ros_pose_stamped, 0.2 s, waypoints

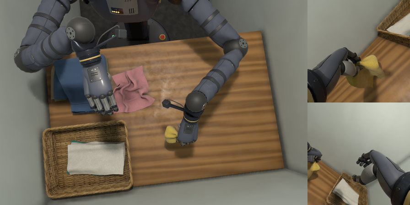R 537 6 482, 47 14 -87, 83 25 50, 40, tips 15 19 124, 21 74 126, 4 74 126, -12 75 122, -27 76 109. L 645 250 211, 10 -1 -99, -98 14 -10, 1, tips 17 -46 122, 22 -62 126, 4 -61 126, -12 -55 122, -28 -56 109. Base. Camera 604 134 1169, -10 0 -100, -2 100 0
right_pose: {position: {x: 0.5374, y: 0.0064, z: 0.4819}, orientation: {x: 0.576, y: 0.776, z: 0.206, w: 0.153}}
right_gripper: {position: 0.0398}
right_thumb: {thumb_x: 0.0149, thumb_y: 0.0194, thumb_z: 0.1244}
right_index: {index_x: 0.0211, index_y: 0.0742, index_z: 0.1256}
right_middle: {middle_x: 0.0043, middle_y: 0.0742, middle_z: 0.1256}
right_ring: {ring_x: -0.0125, ring_y: 0.0749, ring_z: 0.1216}
right_little: {little_x: -0.0275, little_y: 0.0764, little_z: 0.1095}
left_pose: {position: {x: 0.6446, y: 0.2501, z: 0.2110}, orientation: {x: -0.654, y: 0.755, z: -0.038, w: 0.035}}
left_gripper: {position: 0.0009}
left_thumb: {thumb_x: 0.0173, thumb_y: -0.0457, thumb_z: 0.1218}
left_index: {index_x: 0.0223, index_y: -0.0624, index_z: 0.1263}
left_middle: {middle_x: 0.0040, middle_y: -0.0607, middle_z: 0.1255}
left_ring: {ring_x: -0.0124, ring_y: -0.0546, ring_z: 0.1220}
left_little: {little_x: -0.0278, little_y: -0.0557, little_z: 0.1091}
base: {forward: 0.0000, left: 0.0000, turn_left: 0.000}

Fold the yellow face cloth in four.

right_pose: {position: {x: 0.5371, y: 0.0065, z: 0.4820}, orientation: {x: 0.576, y: 0.776, z: 0.206, w: 0.153}}
right_gripper: {position: 0.0397}
right_thumb: {thumb_x: 0.0151, thumb_y: 0.0187, thumb_z: 0.1246}
right_index: {index_x: 0.0211, index_y: 0.0744, index_z: 0.1257}
right_middle: {middle_x: 0.0043, middle_y: 0.0747, middle_z: 0.1258}
right_little: {little_x: -0.0268, little_y: 0.0762, little_z: 0.1094}
left_pose: {position: {x: 0.6287, y: 0.2530, z: 0.1958}, orientation: {x: -0.655, y: 0.754, z: -0.039, w: 0.036}}
left_gripper: {position: 0.0000}
left_thumb: {thumb_x: 0.0220, thumb_y: -0.0801, thumb_z: 0.0996}
left_index: {index_x: 0.0195, index_y: -0.0354, index_z: 0.1140}
left_middle: {middle_x: 0.0045, middle_y: -0.0483, middle_z: 0.1192}
left_ring: {ring_x: -0.0122, ring_y: -0.0540, ring_z: 0.1214}
left_little: {little_x: -0.0277, little_y: -0.0561, little_z: 0.1091}
base: {forward: 0.0001, left: 0.0000, turn_left: 0.001}
